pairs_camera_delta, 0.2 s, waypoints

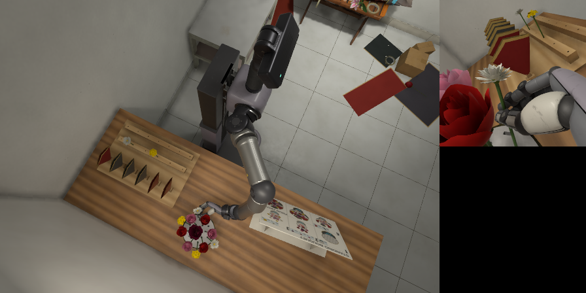R -98 326 1218, -83 56 6, -49 -77 41, 0, tips 13 36 105, 18 46 105, 3 46 104, -11 41 103. Base. Camera 1427, 1 -23 -97

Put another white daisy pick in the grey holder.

position x=+2 y=+11 z=+13 rotation rx=+0.0 ry=+0.1 rz=-0.1 thumb thumb_x=+1 thumb_y=+7 thumb_z=-2 index index_x=+0 index_y=-4 index_z=-1 middle middle_x=+0 middle_y=-3 middle_z=-1 ring ring_x=+0 ring_y=+1 ring_z=+0 | base forward=+0 left=+0 turn_left=+0.0
